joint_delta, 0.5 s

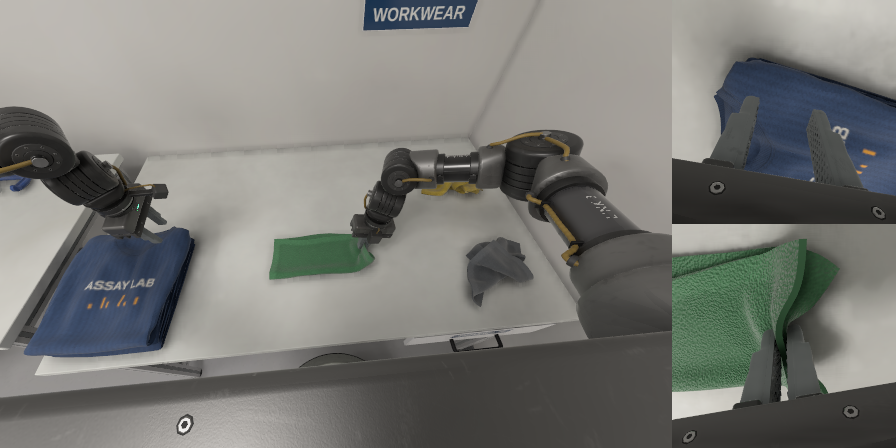R joints 76 23 -103 95 -63 -10 -22, 489 -120 805, 0 18 -98, 1 -98 -18, 7. L joints 108 56 -124 110 -64 -3 53, 496 406 942, 14 0 -99, -99 -1 -14, 40. Torso joints 766. Base. Head -5 55. Camera 122 -6 1451, 57 -5 -82, -9 -100 0

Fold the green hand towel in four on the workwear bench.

R542443519511434520580499 L499499500499500500500500 B500500500 E501500
